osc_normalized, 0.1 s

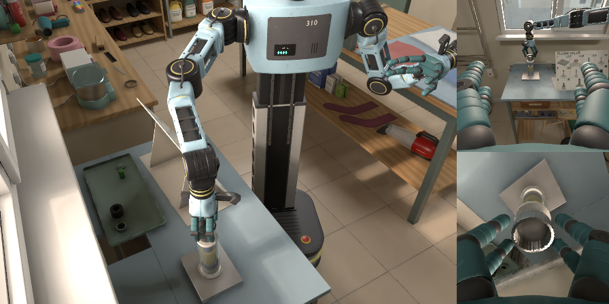R 616 -324 213, 0 0 -100, 99 -17 0, 53, tips 18 -35 131, 19 34 131, -19 35 131, -19 -35 131. L 331 273 450, 40 -92 -7, -92 -40 -2, 112, tips 19 66 131, 19 -66 131, -19 -66 131, -19 66 131. Base. Camera 1267 -291 1015, -76 4 -65, 8 100 -3

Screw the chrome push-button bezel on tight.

[0.000, 0.000, 0.000, 0.000, 0.000, 0.000, 0.36, 0.000, 0.010, 0.000, 0.000, -0.017, 0.000, 0.000, -0.017, 0.000, 0.000, 0.017, 0.000, 0.000, 0.000, 0.000, 0.000, 0.000, 0.000, -1.00, 0.000, 0.000, 0.000, 0.000, 0.000, 0.000, 0.000, 0.000, 0.000, 0.000, 0.000, 0.000, 0.000, 0.000, 0.000]
